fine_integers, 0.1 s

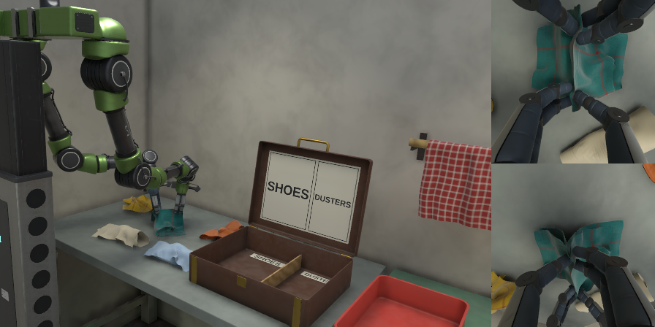R 559 -77 861, -11 10 -99, -66 -75 0, 0, tips 0 -10 144, 12 8 145, -12 5 147. L 490 -17 861, 13 -11 -98, -66 -75 0, 0, tips 0 8 144, 12 -10 147, -12 -7 145. Base. Camera -783 -1378 1532, 80 56 -23, 58 -81 5
55944,-7686,86149,-28850,10854,2164,0,0,-988,14402,1152,756,14466,-1152,476,14655,49035,-1676,86150,28740,-10883,2561,0,0,838,14392,1151,-990,14707,-1152,-677,14498,0,0,0

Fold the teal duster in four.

55909,-7665,88255,-28909,10498,2057,0,0,26,13955,1152,302,14295,-1151,-613,14182,48678,-1652,88182,28934,-10545,2558,0,0,-111,13983,1151,168,14240,-1152,-109,14279,-6,0,0
